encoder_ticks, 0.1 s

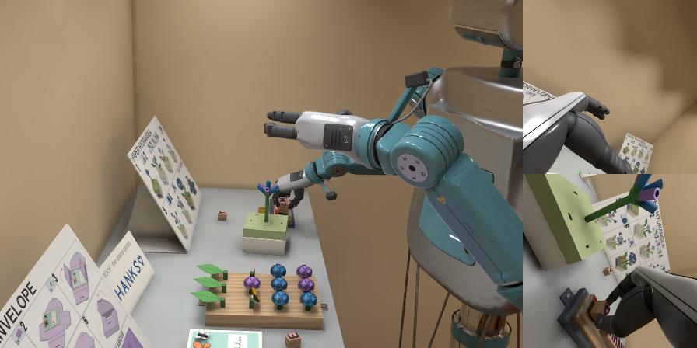R joints -36 29 32 119 5 -51 12, 272 -573 64, -2 -47 -88, 95 -29 13, 11, tips 15 29 124, 15 64 125, 7 45 63. L joints 52 39 -15 105 99 -60 61, 496 131 498, -19 -97 -13, -98 19 1, 96, tips 15 12 123, 21 -106 124, 4 -106 125. Torso joints 378. Base. Camera 825 931 705, -29 -90 -32, -96 29 4
1639,2376,2409,3406,2108,1469,2189,11,15,29,124,15,64,125,7,45,63,2645,2494,1876,3242,3169,1365,2737,96,15,12,123,21,-106,124,4,-106,125,378,0,0,2048

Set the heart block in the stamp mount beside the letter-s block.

1637,2372,2408,3398,2106,1480,2188,0,16,43,120,18,49,120,7,45,63,2645,2494,1876,3242,3169,1365,2737,96,15,12,123,21,-106,124,4,-106,125,378,0,0,2048
